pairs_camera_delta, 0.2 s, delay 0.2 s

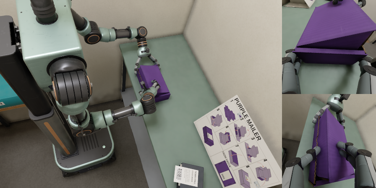R 48 -46 1237, 6 -42 91, 86 -44 -26, 43, tips 0 -30 146, 12 28 147, -12 33 147. L 41 -153 1367, 20 97 13, -95 22 -23, 126, tips 0 78 143, 12 -77 145, -12 -73 147. Base. Camera 1136, 10 -50 -86

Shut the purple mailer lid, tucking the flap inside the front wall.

R: position x=-4 y=+2 z=+3 rotation rx=-3.5 ry=-9.4 rz=+5.2 grip=-17 thumb thumb_x=+0 thumb_y=+2 thumb_z=+0 index index_x=+0 index_y=+1 index_z=+0 middle middle_x=+0 middle_y=-9 middle_z=-1 | L: position x=+0 y=+0 z=+0 rotation rx=+0.0 ry=+0.2 rz=+0.3 grip=-6 thumb thumb_x=+0 thumb_y=-17 thumb_z=+6 index index_x=+0 index_y=+13 index_z=+5 middle middle_x=+0 middle_y=+14 middle_z=+5 | base forward=+0 left=+0 turn_left=+0.0
